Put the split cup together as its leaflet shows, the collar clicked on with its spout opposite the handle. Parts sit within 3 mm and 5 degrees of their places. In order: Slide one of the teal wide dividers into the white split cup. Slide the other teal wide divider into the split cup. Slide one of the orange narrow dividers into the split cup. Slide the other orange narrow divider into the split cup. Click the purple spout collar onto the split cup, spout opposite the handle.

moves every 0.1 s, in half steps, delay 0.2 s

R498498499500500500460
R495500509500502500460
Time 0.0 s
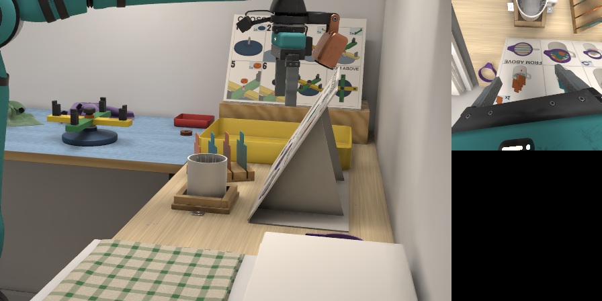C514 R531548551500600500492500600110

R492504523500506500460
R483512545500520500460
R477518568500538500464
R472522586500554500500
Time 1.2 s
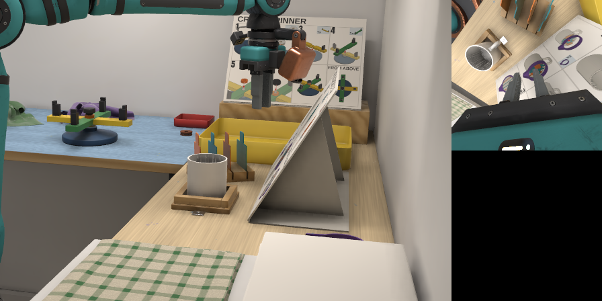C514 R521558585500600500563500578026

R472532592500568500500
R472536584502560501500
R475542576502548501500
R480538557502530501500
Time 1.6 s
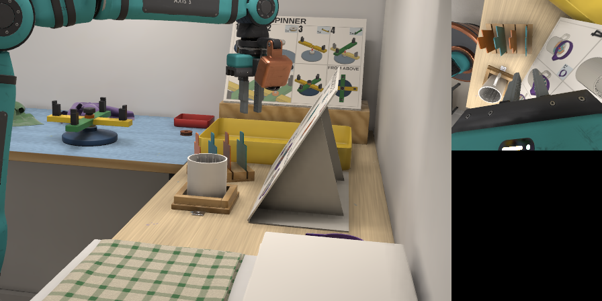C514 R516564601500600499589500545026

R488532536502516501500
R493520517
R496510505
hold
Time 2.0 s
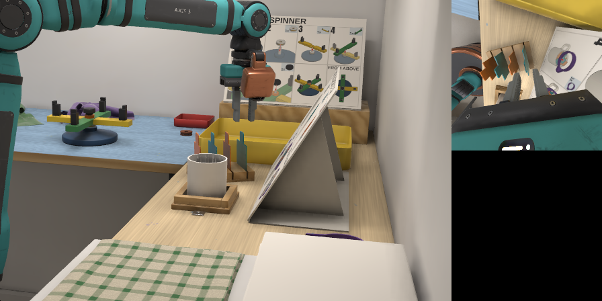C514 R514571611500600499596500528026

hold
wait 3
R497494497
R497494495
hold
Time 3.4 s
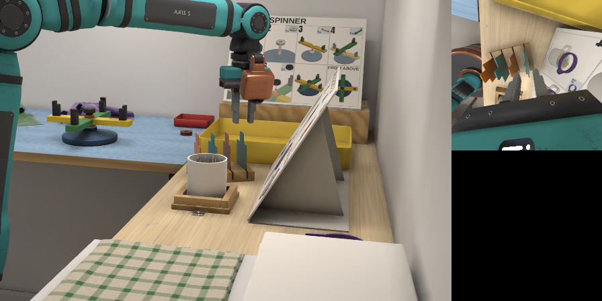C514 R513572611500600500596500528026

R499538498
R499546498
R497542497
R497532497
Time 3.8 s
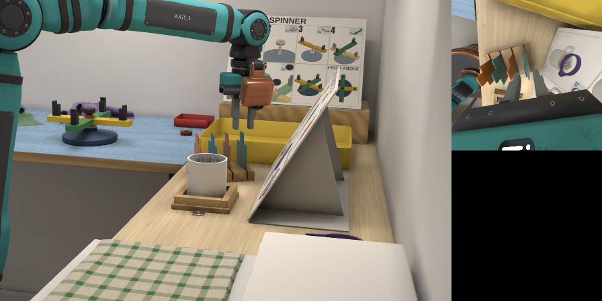C514 R513577611500600500596500528026

R498516499
hold
hold
R499496498500500500474
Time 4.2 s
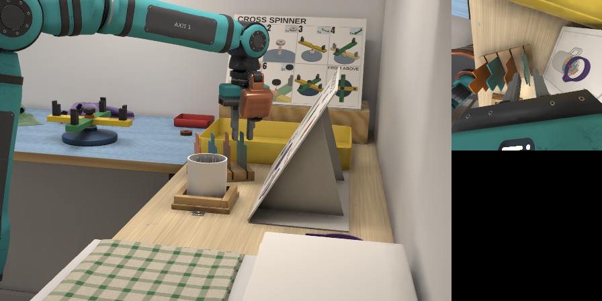C514 R513583611500600500596500528026

hold
hold
hold
hold
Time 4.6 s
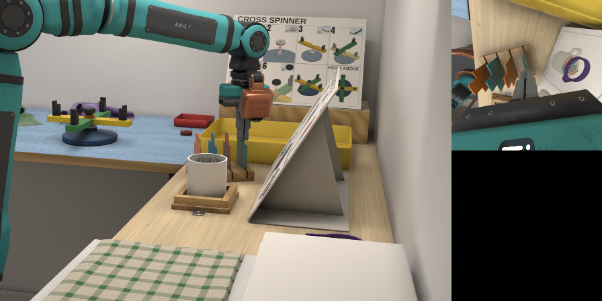C514 R513582611500600500596500528002

hold
R499480498
R499460498
R497422497
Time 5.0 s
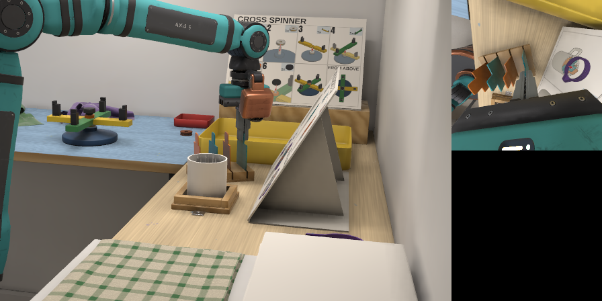C514 R513582611500600500596500528001

R497394497
R493374488
R487372471500504500500
R475388441500514500500
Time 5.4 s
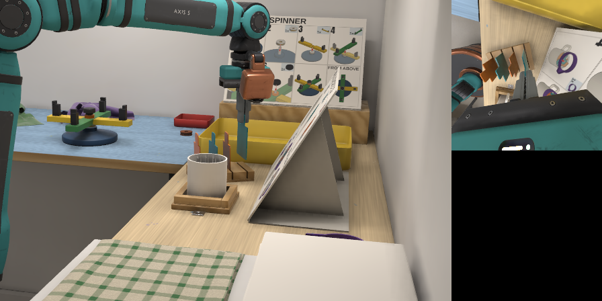C514 R513569611500600500596500528001

R462410414500524500500
R452442391500532500500
R449466380500534500500
R446486375500536500500
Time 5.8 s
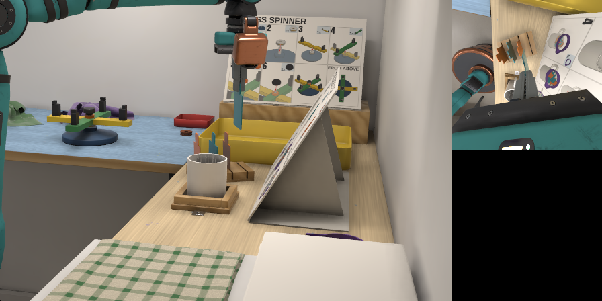C514 R510552603500600500598500521001

R446494373498536499500
R446504373498538499500
R447516377498536499500
R455534394500526500500
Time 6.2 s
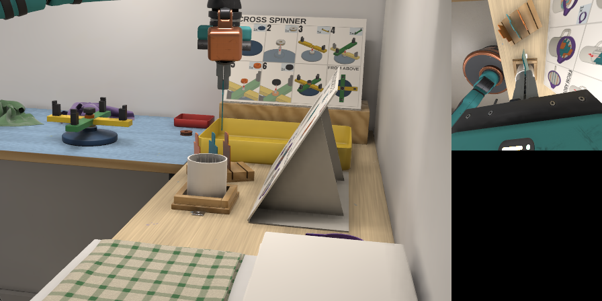C514 R500548579500600500600500497001

R465548417499516502500
R479550450
R490540476
R496522493
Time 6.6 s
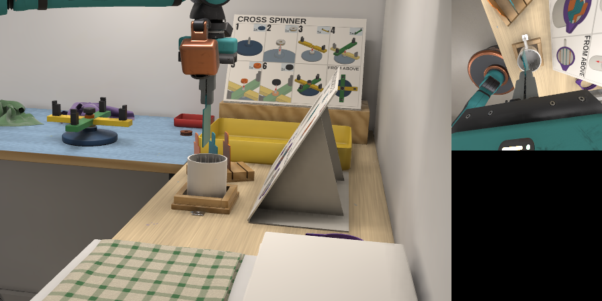C514 R492554562500600501598500482001

R498508499499500498500
hold
hold
hold
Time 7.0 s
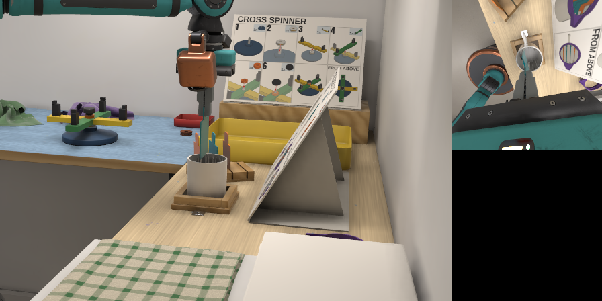C514 R492559560500600500598500481001

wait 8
R498500499
R498502499
R498506499
R498508499
R498510499
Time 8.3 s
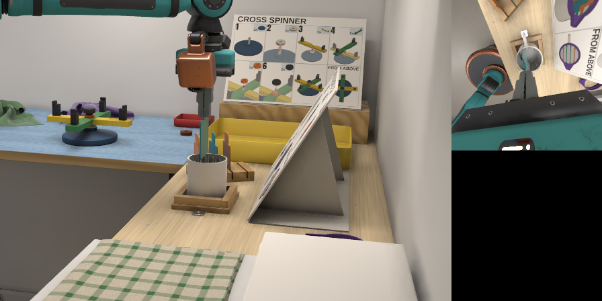C514 R492559560500600500598500481001

R498510499
R498508499
R498508499
hold
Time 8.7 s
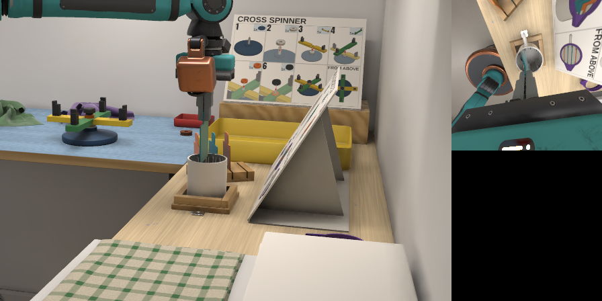C514 R492561560500600500598500481001

hold
R496500499
hold
hold
R498498499
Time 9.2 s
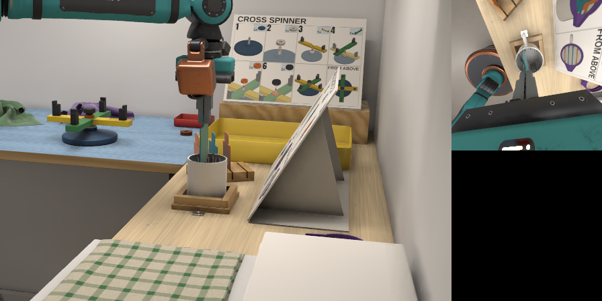C514 R492562560500600500598500481001

R498506499
R498520499
R498540499
R498558499
R498566499
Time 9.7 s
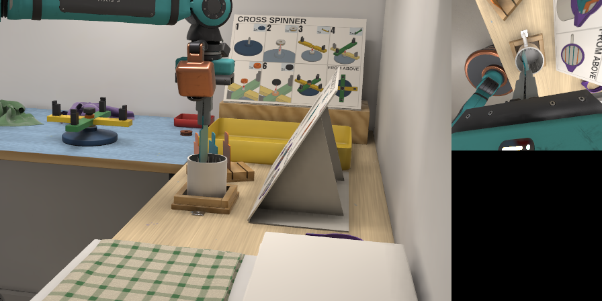C514 R492563560500600500598500481001

R498564499
R498552499
R498536499
R498520499500500500510
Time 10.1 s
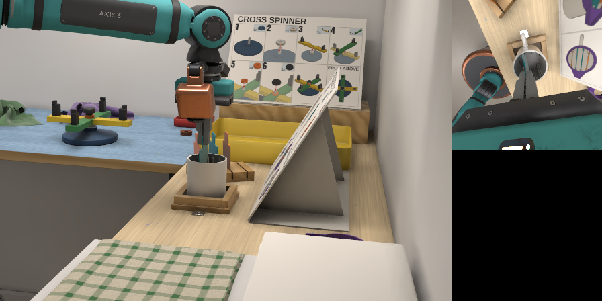C514 R492575560500600500598500481001

R498508499500500500507
hold
hold
hold
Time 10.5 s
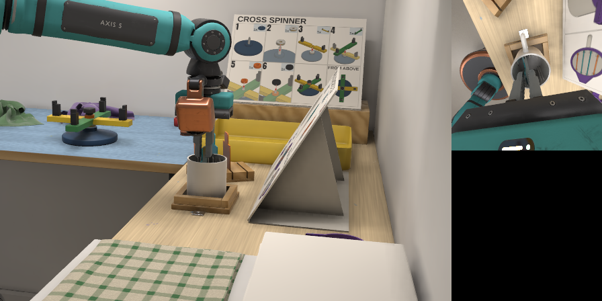C514 R492580560500600500598500481010

hold
R498480499
R498462501
R500432516500496500500
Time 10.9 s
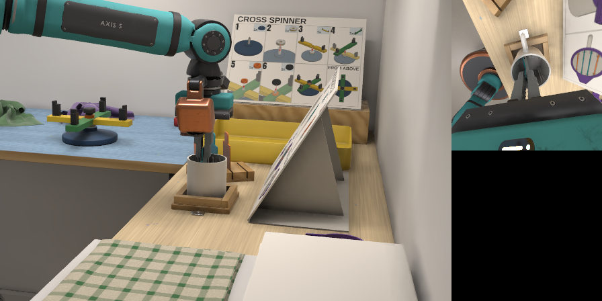C514 R492580560500600500598500481006

R502418536500488500520
R507428572500478500500
R508454604500468500500
R511480625500462500500
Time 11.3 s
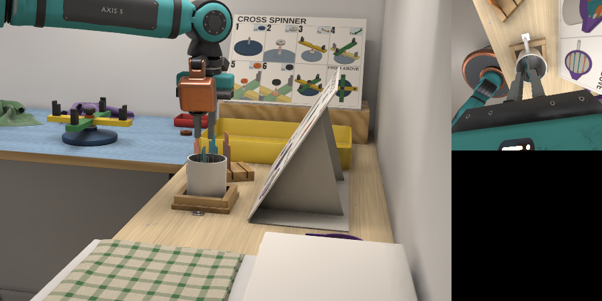C514 R492569564500600500599500485026

R511494632500460500500
R510506634502460501500
R509516629502462501500
R508532612502468501500
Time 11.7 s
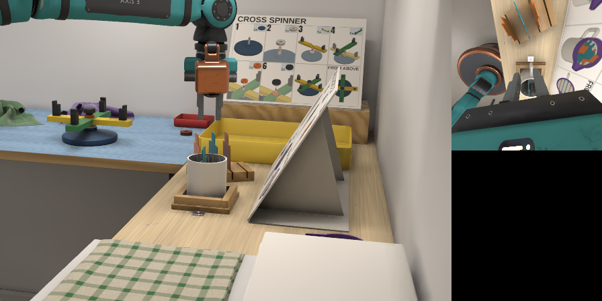C514 R494565585500600499600500508026

R507542587502474501500
R504544553502484501500
R501536527
R498522508
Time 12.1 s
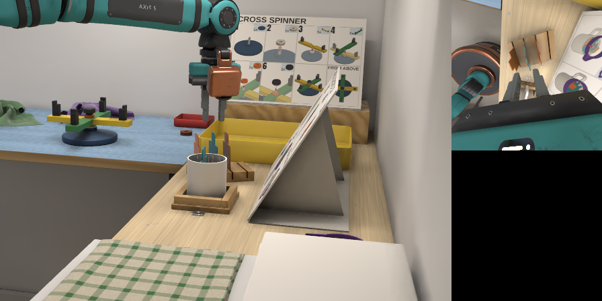C514 R496570603500600499597500525026

hold
hold
hold
hold
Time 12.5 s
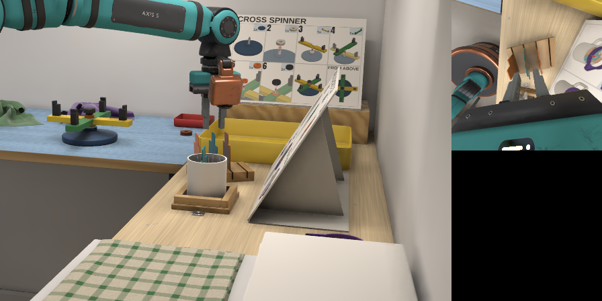C514 R496575606500600500596500528026

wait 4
R499496496
hold
hold
hold
R498506499
R499516498
R499528498
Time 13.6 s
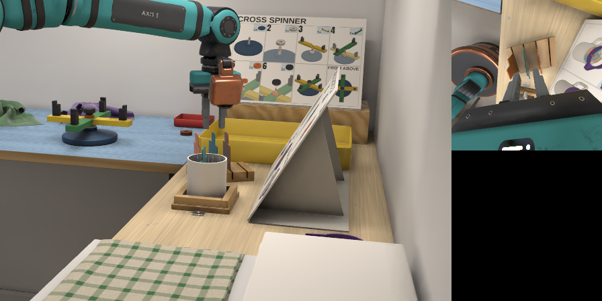C514 R496575606500600500596500528026

R499534498
R499530498
R497522497
R499510498
